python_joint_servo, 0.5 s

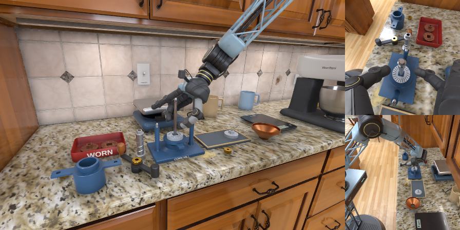R joints -5 39 28 105 37 43 -24, 567 456 1025, -27 60 -75, 92 40 -1, 57, tips 0 -41 165, 30 124 158, 0 39 167, -30 124 157. Torso joints 543. Camera 24 553 1234, 94 -15 -31, -16 -99 2
arm.servo_j([-0.094, 0.676, 0.490, 1.839, 0.638, 0.744, -0.415])
arm.gripper.move(0.057)
arm.move_thumb(0.000, -0.041, 0.165)
arm.move_index(0.030, 0.124, 0.158)
arm.move_middle(0.000, 0.039, 0.167)
arm.move_ring(-0.030, 0.124, 0.157)
torso.move(0.543)

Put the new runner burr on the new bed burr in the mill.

arm.servo_j([-0.055, 0.648, 0.488, 1.856, 0.643, 0.764, -0.421])
arm.move_thumb(0.000, -0.042, 0.165)
arm.move_index(0.030, 0.125, 0.157)
arm.move_middle(0.000, 0.039, 0.166)
arm.move_ring(-0.030, 0.125, 0.157)
